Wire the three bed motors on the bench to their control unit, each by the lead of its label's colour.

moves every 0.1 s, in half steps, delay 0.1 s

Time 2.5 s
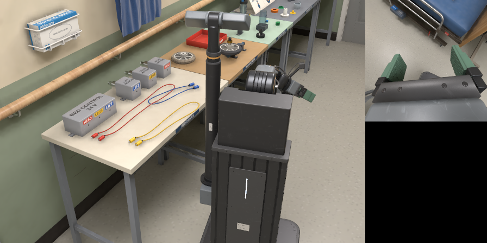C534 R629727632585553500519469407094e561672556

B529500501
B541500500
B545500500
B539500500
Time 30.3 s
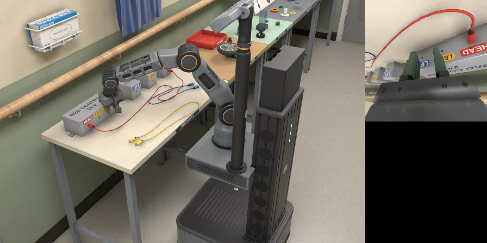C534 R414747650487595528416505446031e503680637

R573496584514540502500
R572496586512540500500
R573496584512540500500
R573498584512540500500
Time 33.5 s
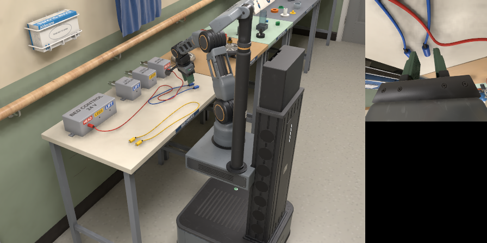C534 R504763745521597512449500586031e528676672

R498528500497500508500
R498524500
R500516498
hold
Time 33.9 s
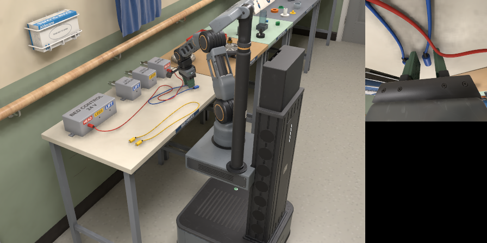C534 R504769745516598510449500586031e528677674

hold
R500498500500500500470
hold
hold
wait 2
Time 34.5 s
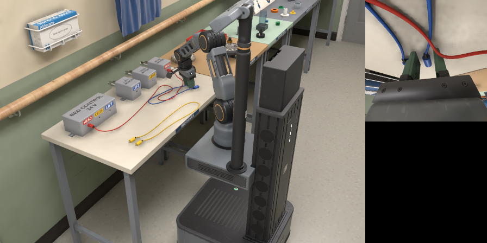C534 R504769745516598510449500586027e528678674

hold
hold
hold
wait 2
R498488500500498500500
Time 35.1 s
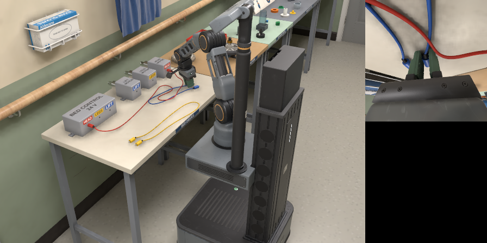C534 R504769745516598510449500586015e528678674

R494472497500492500500
R486458489503478496500
R475452481506462491500
R466452476510452488500
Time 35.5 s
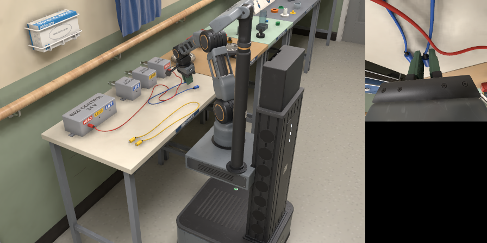C534 R502762744517598513439500579015e529676671

R462456473515450486500
R457466468516448489500
R452476463516448491500
R446484460514448492500
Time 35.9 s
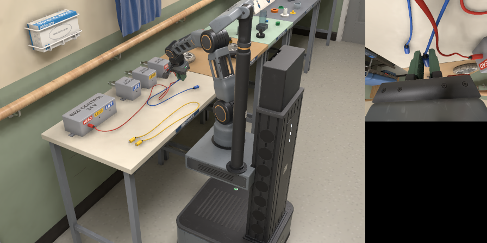C534 R493753737517593531413499550015e530672661

R442490459513448494500
R442494457511448498500
R441496455508448499500
R441498455504450501500
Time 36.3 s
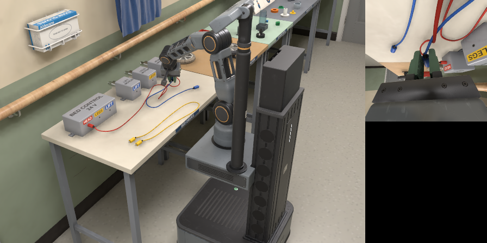C534 R480751728506589545401500512015e531669653

R441500455502448500500
R441502453498448500500
R440502451494448499500
R441506451492448499500
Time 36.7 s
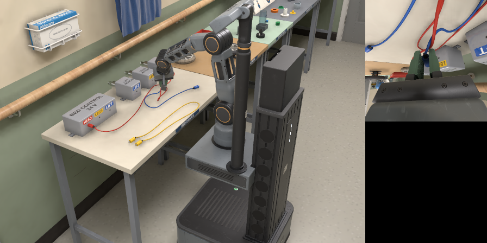C534 R467751717488589544404501473015e532668649

R443508452489448496500
R444512458487448494500
R447518466485448491500
R453526480486450487500
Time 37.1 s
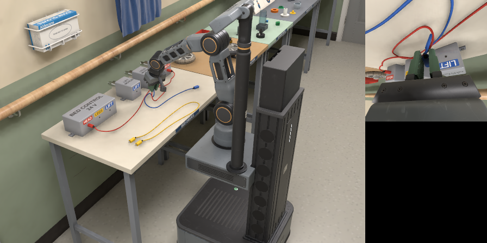C534 R455753707477593530422500438015e529669650

R461532493486456485500
R473530501485466483500
R485520504487478483500
R493510503492488490500
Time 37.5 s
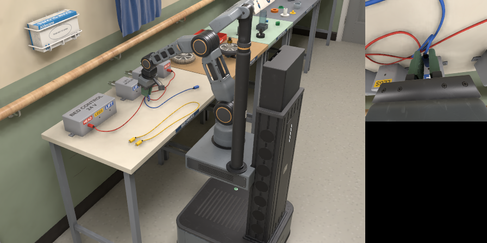C534 R447760706483598511445500416015e518674657

hold
hold
hold
R492500513502500498500
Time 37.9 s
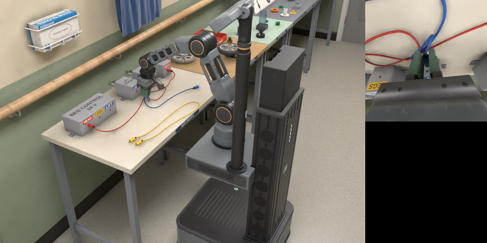C534 R446760706484598509447499415015e517675658

R484500524
R482502523
R483500517
R485500514
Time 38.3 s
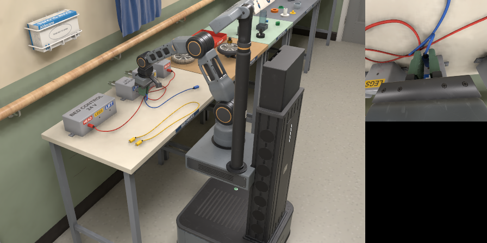C534 R443760710484598510447500415015e514677660

R486500510
R486500510
R484500511502498502500
R480500513
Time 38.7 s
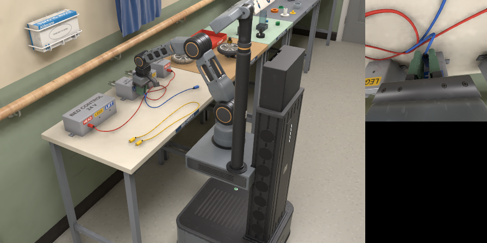C534 R441760712485598510447500415015e512679662

R475500516503500505500
hold
hold
R493498505
